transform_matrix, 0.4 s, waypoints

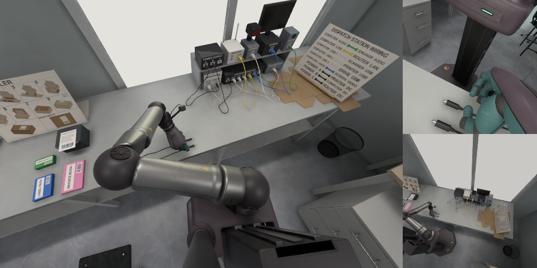R 341 188 53, 9 -31 -95, -96 -28 0, 9, tips 18 30 106, 18 64 108, 6 44 75, -10 40 66, -22 39 60. Base. Head -6 61. Camera 6 149 750, 48 -6 -87, -11 -99 0
matrix: 0.265 -0.960 0.093 0.341 -0.910 -0.281 -0.306 0.188 0.320 -0.004 -0.947 0.053; gripper: 0.009; thumb: 0.018 0.030 0.106; index: 0.018 0.064 0.108; middle: 0.006 0.044 0.075; ring: -0.010 0.040 0.066; little: -0.022 0.039 0.060
base: 0.000 0.000 0.000
head: -0.111 1.061

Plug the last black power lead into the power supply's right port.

matrix: 0.260 -0.962 0.088 0.340 -0.914 -0.275 -0.300 0.179 0.312 -0.003 -0.950 -0.002; thumb: 0.018 0.030 0.107; index: 0.017 0.064 0.108; little: -0.021 0.039 0.060
